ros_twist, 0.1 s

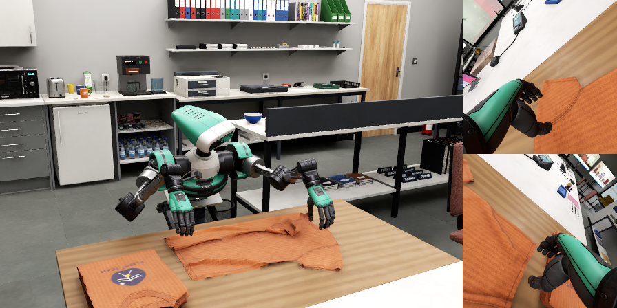R 674 -281 133, 1 0 -100, 100 0 1, 57, tips 15 11 124, 21 83 125, 4 83 125, -12 83 122, -28 85 110. L 807 201 123, -1 1 -100, -100 1 1, 57, tips 15 -11 124, 21 -83 125, 4 -83 125, -13 -84 122, -27 -85 109. Base. Camera 2086 -781 819, -87 42 -26, 43 90 1

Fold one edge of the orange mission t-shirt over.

right_twist: {linear: {x: 0.000, y: 0.000, z: 0.000}, angular: {x: 0.00, y: 0.00, z: 0.00}}
right_gripper: {position: 0.056}
right_thumb: {thumb_x: 0.000, thumb_y: 0.000, thumb_z: 0.000}
right_index: {index_x: 0.000, index_y: 0.000, index_z: 0.000}
right_middle: {middle_x: 0.000, middle_y: 0.000, middle_z: 0.000}
right_ring: {ring_x: 0.000, ring_y: 0.000, ring_z: 0.000}
right_little: {little_x: 0.000, little_y: 0.000, little_z: 0.000}
left_twist: {linear: {x: 0.000, y: 0.000, z: 0.000}, angular: {x: 0.00, y: 0.00, z: 0.00}}
left_gripper: {position: 0.057}
left_thumb: {thumb_x: 0.000, thumb_y: 0.000, thumb_z: 0.000}
left_index: {index_x: 0.000, index_y: 0.000, index_z: 0.000}
left_middle: {middle_x: 0.000, middle_y: 0.000, middle_z: 0.000}
left_ring: {ring_x: 0.000, ring_y: 0.000, ring_z: 0.000}
left_little: {little_x: 0.000, little_y: 0.000, little_z: 0.000}
cmd_vel: {linear: {x: 0.143, y: 0.001}, angular: {z: 0.00}}
